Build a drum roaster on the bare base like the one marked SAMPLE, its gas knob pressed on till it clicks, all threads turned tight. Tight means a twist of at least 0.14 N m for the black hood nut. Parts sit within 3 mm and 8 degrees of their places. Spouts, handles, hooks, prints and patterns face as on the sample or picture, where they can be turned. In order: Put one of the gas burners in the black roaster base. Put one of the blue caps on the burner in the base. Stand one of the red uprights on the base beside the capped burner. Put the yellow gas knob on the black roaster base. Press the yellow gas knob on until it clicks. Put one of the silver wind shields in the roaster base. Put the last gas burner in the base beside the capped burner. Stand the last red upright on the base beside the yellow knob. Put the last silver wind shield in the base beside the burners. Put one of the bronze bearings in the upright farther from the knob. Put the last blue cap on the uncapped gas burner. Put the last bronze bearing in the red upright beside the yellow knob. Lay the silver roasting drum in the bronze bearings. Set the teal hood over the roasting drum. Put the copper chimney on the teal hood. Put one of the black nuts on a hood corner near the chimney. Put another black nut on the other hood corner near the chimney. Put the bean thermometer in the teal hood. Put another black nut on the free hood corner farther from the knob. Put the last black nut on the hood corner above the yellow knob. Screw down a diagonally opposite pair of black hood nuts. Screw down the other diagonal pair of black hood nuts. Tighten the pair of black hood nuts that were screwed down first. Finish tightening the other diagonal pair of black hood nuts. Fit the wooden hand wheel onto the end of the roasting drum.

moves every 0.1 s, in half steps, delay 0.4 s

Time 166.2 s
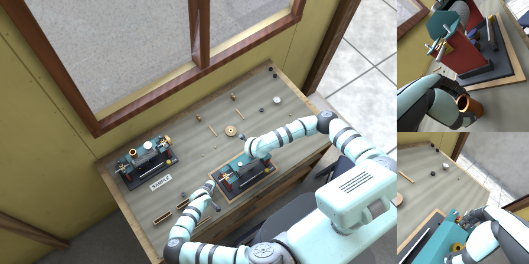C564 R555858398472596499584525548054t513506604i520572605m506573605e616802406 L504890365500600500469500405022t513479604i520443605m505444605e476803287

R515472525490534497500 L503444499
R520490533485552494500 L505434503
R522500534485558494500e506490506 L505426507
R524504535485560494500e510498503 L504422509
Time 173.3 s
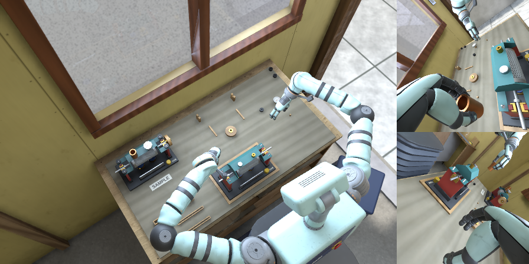C564 R586867452500600500419500442054t513506604i520572605m506573605e660820423 L509843385500600500470500405022t513478604i520443605m505445605e465797298

Re498526511 Le494530510
R499498497e498528511 Le494532510
Re496532511 Le495536513
Re496530511 Le495534513
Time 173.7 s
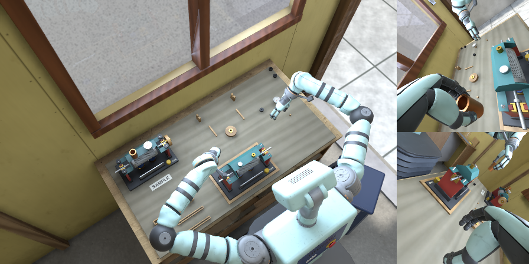C564 R587867452500600500419500442054t513506604i520572605m506573605e662826425 L509843385500600500470500405022t513478604i520443605m505445605e463803299

R501498498e497528510 L501498498e495530513
Re495526509 Le495528513
Re495522509 Le496524511
Re492522509 L499500497e496524511
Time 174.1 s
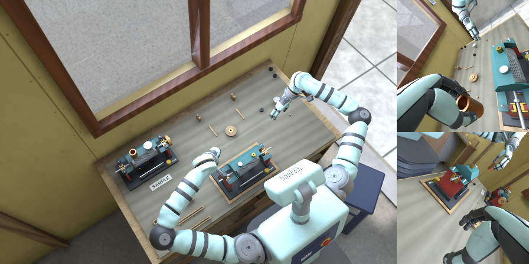C564 R586867452500600500419500442054t513506604i520572605m506573605e663831426 L509843385500600500470500405022t513478604i520443605m505445605e462810301

Re492524509 Le496522511
Re492522509 Le498518511
R501502498e492528509
Re491534511 L501500498e497516510
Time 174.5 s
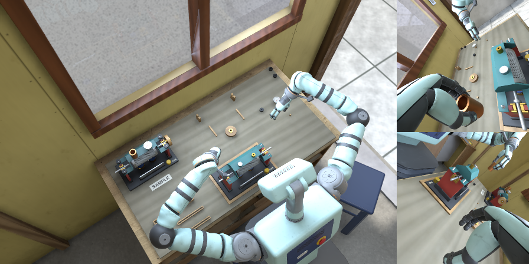C564 R587867452500600500419500442054t513506604i520572605m506573605e663836428 L509843384500600500470500405022t513478604i520443605m505445605e461815303

Re489528510 Le498510508
R500502496
R499500497e491516507
Re491514507
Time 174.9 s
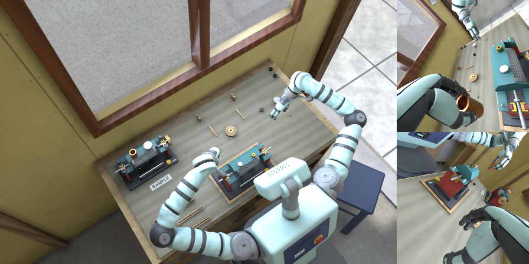C564 R586867452500600500419500442054t513506604i520572605m506573605e662841429 L509843385500600500470500405022t513478604i520443605m505445605e461819304

hold
hold
hold
hold
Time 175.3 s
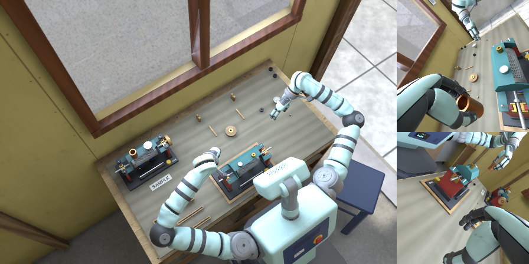C564 R587867452500600500419500442054t513506604i520572605m506573605e662845430 L509843385500600500470500405022t513478604i520443605m505445605e461820305

R494500506t500506500i500495500m500496500 L510498499500502500500
R486502520500504500500m500495500 L522496499500504500500
R475504534500512500500i500495500m500495500 L533492499500508500500
R468506546500520500500t500505500i500496500m500495500 L545490499500514500500
R459514557500526500500t500502500i500498500m500499500 L558490499500520500500
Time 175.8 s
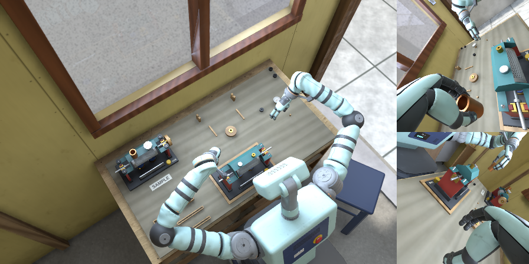C564 R586867452500600500419500442054t513506604i520572605m506573605e662845430 L509843385500600500470500405022t513478604i520443605m505445605e461820305

R455526564503530499500t500507500i500496500m500497500 L570488499501524498500
R459546557503532499500t500499500i500499500m500499500 L574490500501526498500
R469562545502532501500t500505500i500497500m500496500 L573498499500526500500
R483564525502526501500t500499500i500501500m500499500 L558512497500520500500
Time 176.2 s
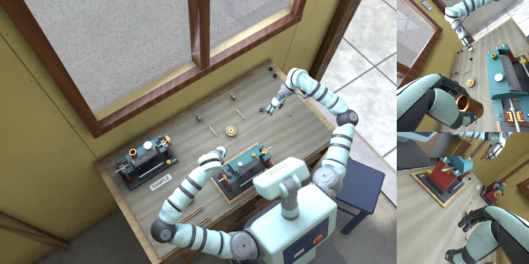C564 R581868460500600499414500449043t513512604i520567605m506568605e656847433 L516842385499600500464499407022t513478604i520443605m505445605e462819309

R494558510502518501500i500501500 L537522496501512498500
R497544501502510501500i500501500 L518522497
R498528496 L504518498
R499514497 L499510497
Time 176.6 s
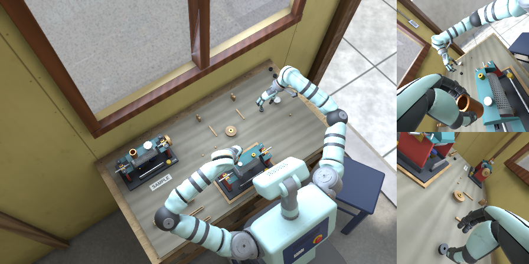C564 R573878472500600499405500470038t513514605i520564605m506565605e648853436 L532841385499600500447500415022t513478604i520443605m505445605e466817320

R499504497 L499504497
hold
hold
hold
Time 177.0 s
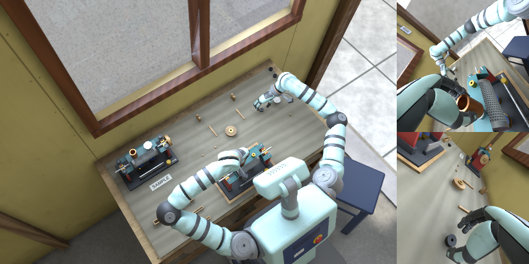C564 R572889474500600499402500478038t513514605i520565605m506564605e649858436 L537846385500600500442500418022t513478604i520443605m505445605e466818323

R501500498t500501500i500498500m500499500 L497500498498500499500
R499504497t500505500m500498500 L496502500
R499508497t500502500 L495506501498500496500
R500508496t500502500 L495508501
R500508496t500507499i499496500m500496500 L498508499
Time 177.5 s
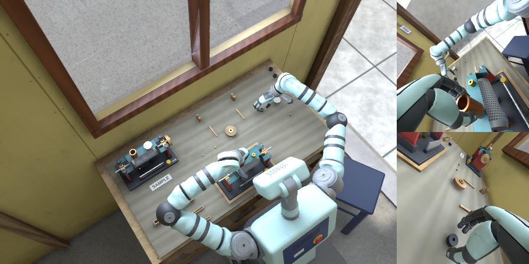C564 R572890474500600500402500478038t513514605i520565605m506564605e649859436 L537847385500600500442500418022t513478604i520443605m505445605e466819323

R499508497t500501500i500497500m500498500 L500508496
R499508497t500504499m500498499 L500508496
R500506496501500498500t500498500m500501500 L501506498
R500504496m500501500 L501504498
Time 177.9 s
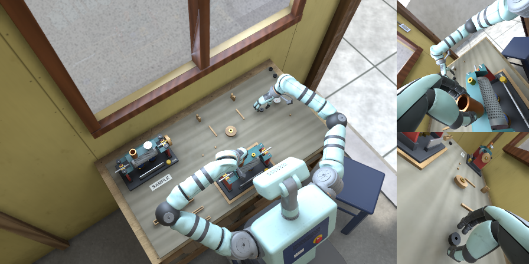C564 R572892474500600499402500478033t513517605i520563605m506563605e649860436 L536848386502600498442500418022t513478604i520443605m505445605e465820323

R499500497m500500501
hold
L499498497
Rt500501500i500498500m500498500 Lt500489497i499507498m500504499
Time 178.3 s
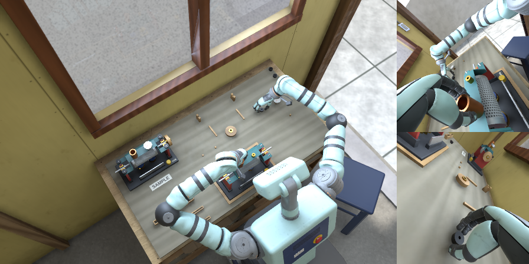C564 R572894473500600500402500478027t513521604i520560605m505560605e650861436 L536851386502600499442500418022t513478604i520443605m505445605e464821323

Rt500504500i500495500m500494499 Lt500496499i500502499m500501499
Lt500501500i500499500m500499500
Rt500504500i500495500m500495500 Lt500501500m500499500
Rt500503500i500495500m500496500 Lt500502500i500498500m500498500
Rt500503500i500495500m500496500 Lt500502500i500497500m500497500
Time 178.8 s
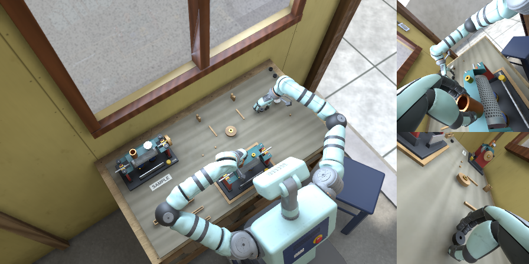C564 R571895473501600500402500478029t513519604i520560605m506560606e649861436 L536851386502600499442500418022t513479604i520443605m505445605e464821323

Rt500501500i500495500m500497500 Lt500505500i500495500m500494500
Rt500498500i500495500m500501500 Lt500505500i500494500m500493500
Rt500502500i500499500m500499500
Rt500508499i499498499m500497499
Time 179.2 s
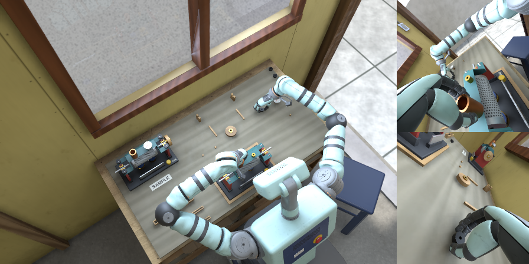C564 R571895473500600500402500478019t513523604i520554605m506554605e649861436 L536851386502600498442500418026t513481605i520442605m505443605e464821323

R501494498t501510498m500496499
R499484497t501507498 L499488497
R499468497t501507498i499497499 L499478497
R500450493m499496498 L499468497
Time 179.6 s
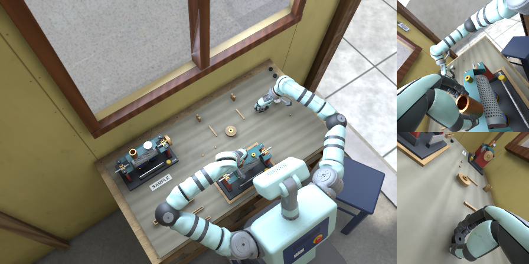C564 R571894473500600500402500478018t513521604i520550606m506553605e649861436 L536851386502600499442500418036t513485604i520436605m506436605e464821323

R497432489500498500500 L498460496
R492418479500496500500 L483458490
R485408466500494500500t500507498 L461466484500498500500
R478408447500492500500i500496498 L440482476500494500500
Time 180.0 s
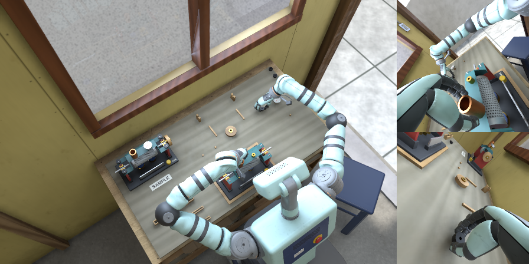C564 R571892474501600500402500478016t513524604i520551605m506553606e649859436 L536849386502600498442500418038t513486604i520435605m506435605e465821323

R471416434500492500500t500508498 L427498471500492500500
R468428423500492500500t500509498m500496499 L422510471499492502500
R465438417500492500500t500510497i499496499m500495498 L424516472499492502500
R463446413500492500500 L424518472502490501500
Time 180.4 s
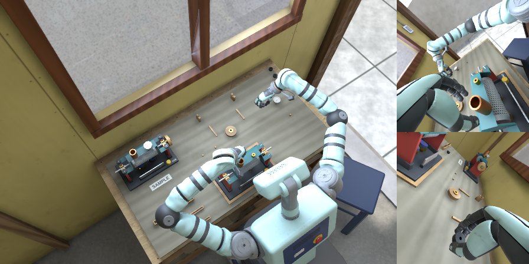C564 R570875469500600500403500476015t513524604i520551605m505553605e647852436 L532841384502600498443500418038t513486604i520435605m506435605e464818319

R460452409497494501500i499495499 L426520473501490503500
R461456405497494501500 L427522471499492502500
R461460405500492500500 L428526472499492502500
R460464407500492500500 L429530475501490503500
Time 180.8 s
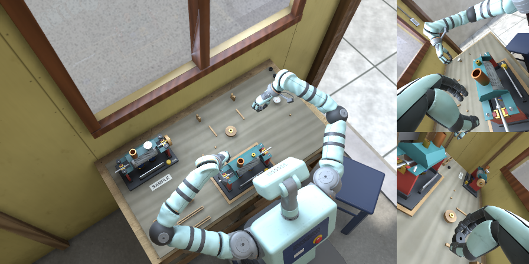C564 R563859454501600501405501470015t513524604i520551605m505553605e645845437 L515843379502600499448500415038t513486604i520435605m506435605e460823305

R461466405499492502500 L431534476501490503500
R462470403499492502500 L435538476500492500500
R460472402497492501500 L440544476500492500500
R459474404497492501500 L445552479501490503500
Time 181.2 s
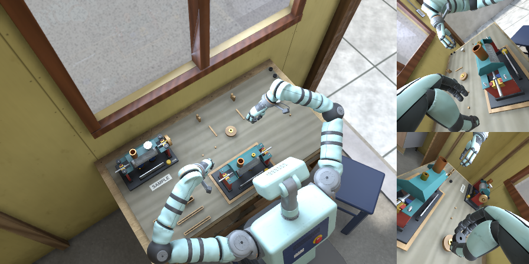C564 R554850433501600501406501465015t513524604i520551605m505553605e638839437 L498849373501600499454500411038t513486604i520435605m506435605e458828289

R459478404500492500500 L453558482501490503500
R460482402500494500500 L462566485499490502500
R461486401499494502500 L472572488499492502500
R460494402499492502500 L483570493501494503500
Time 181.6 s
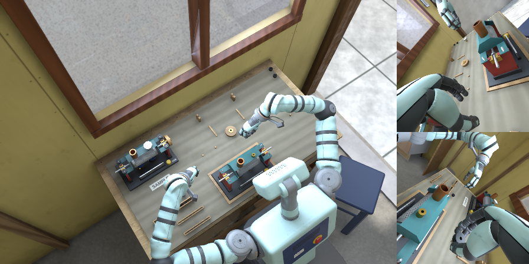C564 R545843412501600501409501460015t513524604i520551605m505553605e627833437 L483858368501600500460500408038t513486604i520435605m506435605e461830277

R461506405499492502500 L491564495502494501500
R465528414499494502500 L498554496
R471550427499496502500 L501544498
R483564453 L503532499
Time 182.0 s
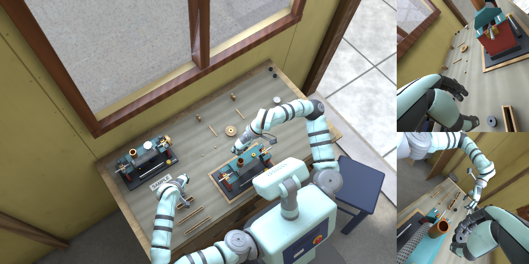C564 R535840391501600501411502455015t513524604i520551605m505553605e612826434 L474873364501600500467500406038t513486604i520435605m506435605e463831270

R494566478 L503520499
R500552493 L503508499
R504532498 L503502499
R504516500 L503498499
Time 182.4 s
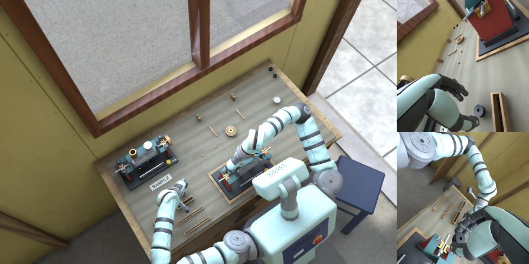C564 R527846372501600501413502451015t513524604i520551605m505553605e598825429 L472886364500600500469500405038t513486604i520435605m506435605e463833270

R503506499
hold
hold
hold
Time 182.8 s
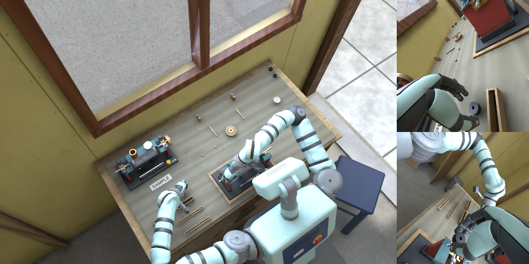C564 R526858369501600501413501451015t513524604i520551605m505553605e596832430 L472890364500600500469500405038t513486604i520435605m506435605e462833270

hold
hold
R503496502 L504496500
hold
R504498500
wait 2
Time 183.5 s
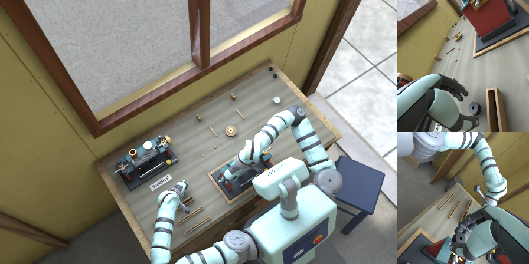C564 R525859369501600501413501451015t513524604i520551605m505553605e596833430 L472890364500600500469500405038t513486604i520435605m506435605e462833270

Lt500497500i500502500m500502500
R503500499499500502500 L503500499i500501500m500500501
R501504498500500504500 L503506499t500499500
R501508498 L503508499t500499500i500501500m499500500
R502508497 L503508499499500502500t500495499i500503499m500503499
R504508498 L503508499t500498500i500503500m500504500
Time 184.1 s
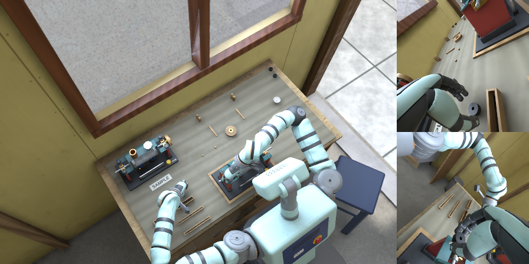C564 R526859369501600501413501451015t513524604i520551605m505553605e596833431 L473890364500600500469500405038t513486604i520435605m506435605e462833270

R503508499 L501508498t500497500i500502500m500502500
R503508499 L501506498t500501500i500499500
R503506499 L503504499t500501500i500501500m500501500
hold
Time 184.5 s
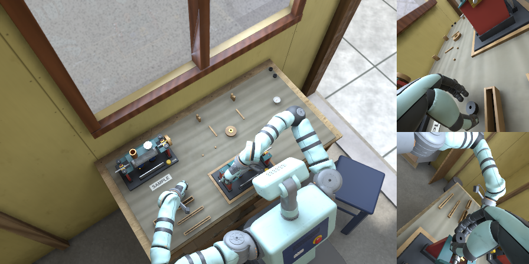C564 R525861369499600500413499451015t513524604i520551605m505553605e596834431 L473892364500600500469500405034t513483604i520437605m505436605e462834271

hold
hold
Rt500507499i499497499m500496499 Lt500498500i500502500m500503500
Rt500502500i500499500m500499500 Lt500496500i500504500m500505500
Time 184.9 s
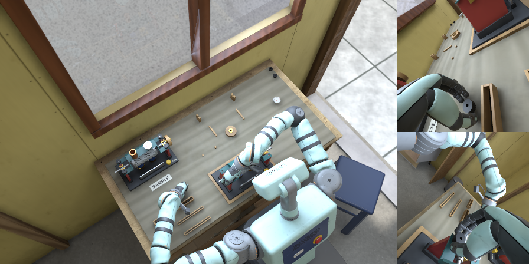C564 R525863369499600500413499451015t512524604i520550605m505553605e596836431 L473894364500600500469500405030t513481604i520438605m505438605e462834271

Rt500499500i500501500m500501500 Li500504500m500505500
Rt500499500m500501500 Lt500496500i500504500m500505500
Rt500498500i500502500m500502500 Lt500496500i500505500m500505500
Rt500498500i500503500m500503500 Lm500505500
Rt500494500i500508500m500507500 Lt500496500i500505500m500505500
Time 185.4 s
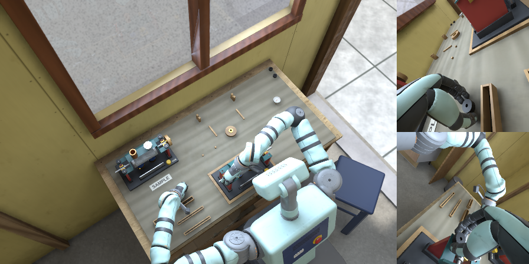C564 R525863369499600500413499451016t512523604i520551605m505553605e596836431 L473894364500600500469500405025t513480604i520442605m505443605e462834271

Rt500489500i500514500m500512500 Lt500501500i499500500m500501500
Rt501484500i500518500m500516500 Lt500496499i499502499m500502499
Rt501488500 Lt501491498i499503499m500503498
Lt501488497i499505499m500504498
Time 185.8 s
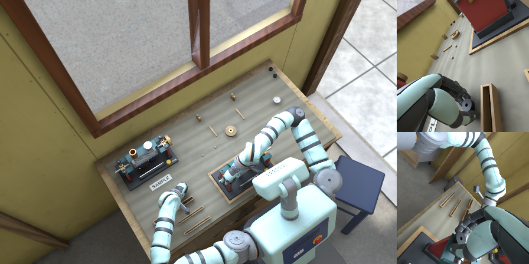C564 R525864369499600500413499451020t512521604i520553605m505556605e596836431 L473894364500600500469500405017t513477604i520446605m505448606e461834271

hold
Lt501489497i499506498m500505498
Lm500506498
R503496499 L503496499
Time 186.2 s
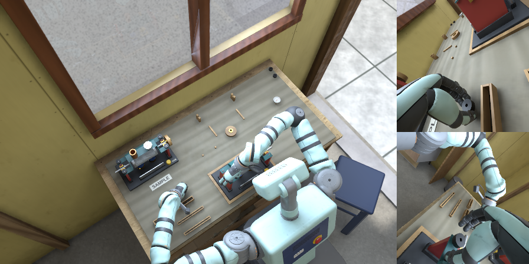C564 R525864369499600500413499451051t513508604i520571605m505571605e596836431 L473894364500600500469500405016t513476604i520447605m505449605e462834271

R503484499 L503488499
R504468500t499499500 L503478499
R504448500 L503464499
R503432502 L504454500
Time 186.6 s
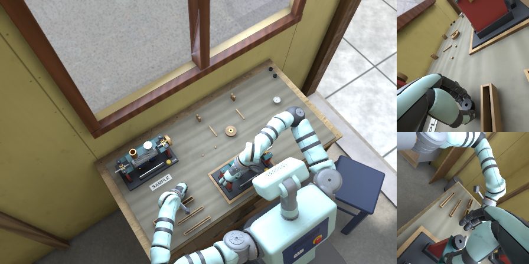C564 R525863369499600500413499451053t513506604i520572605m505572605e596836431 L473894364500600500469500405015t513475604i520447605m506449605e462834271

R504418516 L509442501
R509412536 L512432503
R516426563 L521426508
R523446583t500501500 L531424511
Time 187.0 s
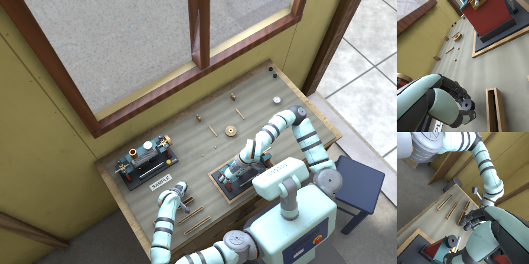C564 R525855369499600500413499451054t512506604i520572605m505572605e596832430 L473889364500600500469500405015t513475604i520447605m506449605e462833270

R529468596 L544430516
R535482599 L553438520e487498539
R537494598 L561446522e486494547
R540500598 L566452525e485492556
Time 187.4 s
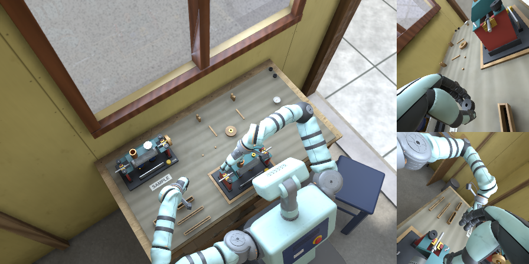C564 R527839379499600500413499451054t512505604i520572605m505572605e601824430 L476874365499600500469500405015t513475604i520447605m506449605e463832270

R543506597 L571460525
R545512596 L574466527
R546516595 L576472528
R549516594 L575476526
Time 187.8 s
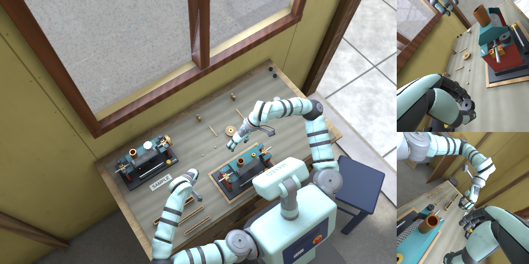C564 R535836401499600500413499450054t512506604i520572605m505572605e613827434 L488862370499600500469499405015t513475604i520447605m506449605e460831277

R551516590500502500500 L572482524
R552520589500508500500 L566488522
R553522587503514499500 L553502517
R554524585501520498500 L537514512
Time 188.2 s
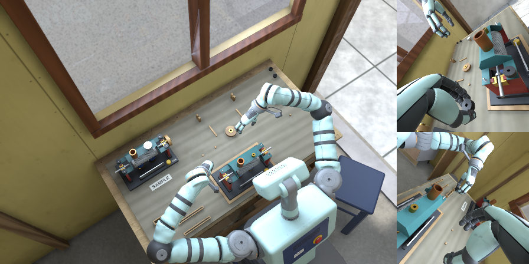C564 R544839423499600500413499451054t512506604i520572605m505572605e624833437 L504855376499600500469499405015t513475604i520447605m506449605e458828292

R555526584501524498500 L519518504
R556528582501526498500 L505514499
R557530580501526498500 L501508498
R558534578501526498500 L501502498
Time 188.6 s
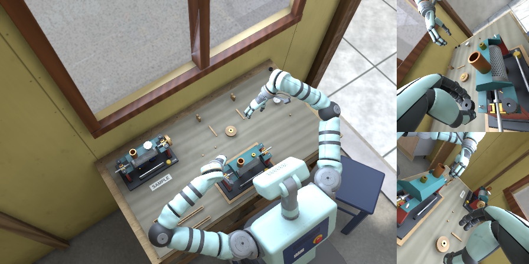C564 R556844443498600500410498457054t512506604i520572605m505572605e635837437 L516855381499600500469499405015t513475604i520447605m506449605e459825305

R560538575501526498500 L501500498
R562542571501526498500
R564548565503524499500
R561554559502524501500
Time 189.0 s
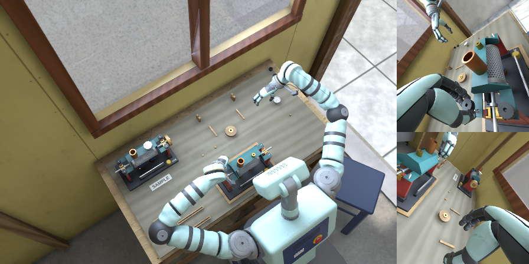C564 R568852462499600499403499475054t512506604i520572605m505572605e644841436 L518858381500600500469500405015t513475604i520447605m506449605e459826308

R555566549500526500500 Lt500489497i500505499m499505498
R546574536501524498500
R532572521501520498500
R518564508501518498500
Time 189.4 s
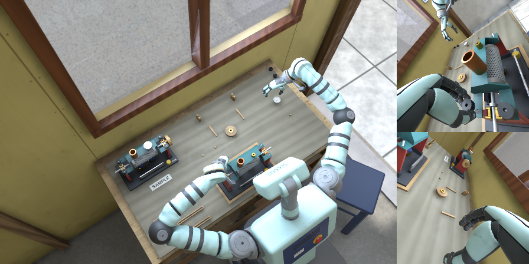C564 R582862478499600500400499494054t512506604i520572605m505572605e653845434 L518858382500600500469500405015t513475604i520447605m506449605e459827308

R508548502501512498500
R501530498500506500500e504506498
R500514496
R500502496
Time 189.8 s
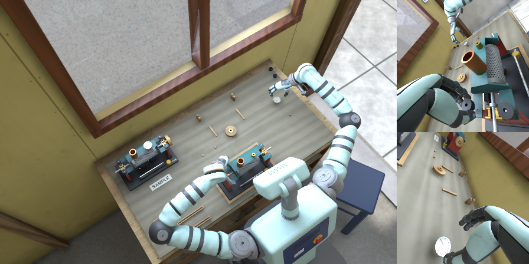C564 R591879485500600499401500512054t512506604i520572605m505572605e660850431 L518858382500600500469500405014t512475604i521447605m505449605e459827308

hold
R499498497
hold
hold
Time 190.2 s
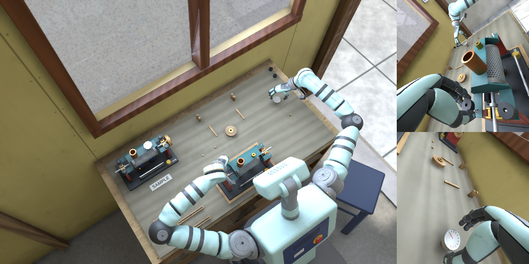C564 R592885486500600500401500516054t512506604i520572605m505572605e663851430 L518858382500600500469500405014t512475604i521447605m505449605e459826308

hold
hold
L498498496
R499496495
hold
R499496497
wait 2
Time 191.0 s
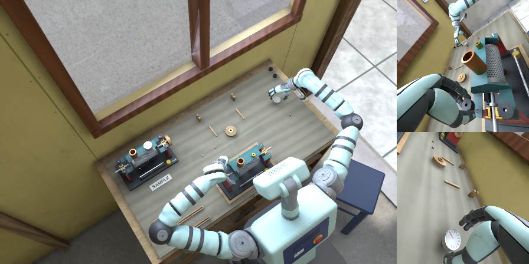C564 R592886486500600499401500516054t512506604i520572605m505572605e663851430 L518858381500600500469500405014t512475604i521447605m505449605e459827308

R499498497t500505500i500495500m500495500 L499500495
R499502497i500498500m500498500 L497504494501500498500
R500506496t500502500i500498500 L496506495502500497500
R500508496t500502500i500499500m500499500 L498506496t502490497
R499508497t500506500i500497500m500496500 L499506497
